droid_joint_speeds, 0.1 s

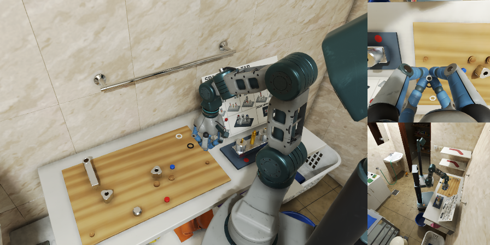R joints 93 -74 2 129 0 48 -31, 321 -257 121, 0 0 -100, 98 21 0, 9, tips 0 -13 157, 14 0 158, 0 15 157, -13 0 158. Torso joints 594. Base. Camera 55 463 916, 34 -66 -67, -88 -47 2

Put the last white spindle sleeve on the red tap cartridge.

[0.38, 0.31, -0.10, -0.04, 0.00, 0.14, -0.69, 1.00, 0.000, 0.000, 0.000, 0.000, 0.000, 0.000, 0.000, 0.000, 0.000, 0.000, 0.000, 0.000, 0.000, 0.000, 0.000, 0.00]
